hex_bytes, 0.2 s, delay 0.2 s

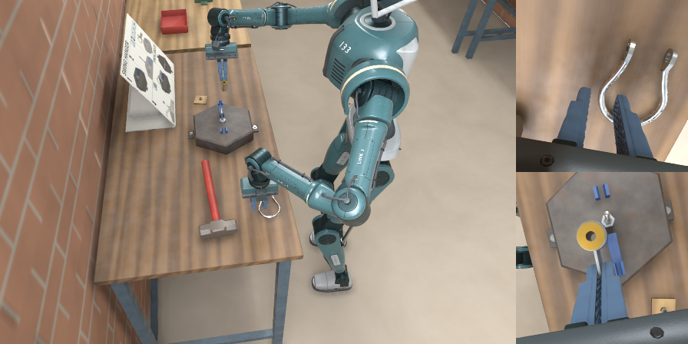R -126 938 1296, 3 94 -34, -99 -1 -14, 2. L 3 1108 846, 0 100 0, 99 0 14, 24. Base. Camera 1138, 0 75 67, 100 0 0

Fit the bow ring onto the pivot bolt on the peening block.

800800800800800800FFF7FE801812800800800C7C800800800
